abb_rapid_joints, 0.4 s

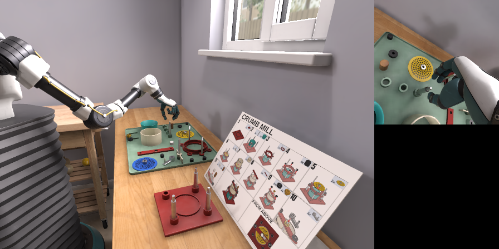R joints 32 23 80 -9 -88 51, 538 -480 124, 0 0 -100, 49 -87 0, 30, tips 15 25 124, 23 69 125, 6 69 125, -10 40 66, -21 39 60. Torso joints 370. Base. Camera -410 -958 490, 87 34 -36, 37 -93 1
MoveAbsJ [31.6,22.6,79.7,-9.4,-88.4,50.9], vmax, fine, tool0;
g_MoveTo 29.6;
Set_thumb [14.8,24.7,124.4];
Set_index [23.4,69.4,125.2];
Set_middle [6.0,69.2,125.0];
Set_ring [-9.7,40.3,66.5];
Set_little [-21.0,38.8,59.5];
Set_torso [369.5];
Set_base [0.0,0.0,0.0];

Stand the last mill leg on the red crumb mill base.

MoveAbsJ [28.6,21.6,75.8,-10.2,-81.4,53.2], vmax, fine, tool0;
Set_thumb [15.2,24.8,124.2];
Set_index [23.4,69.7,124.8];
Set_middle [6.1,68.9,124.9];
Set_ring [-9.8,40.5,66.0];
Set_little [-20.7,38.8,59.6];
Set_base [0.2,-0.2,0.0];
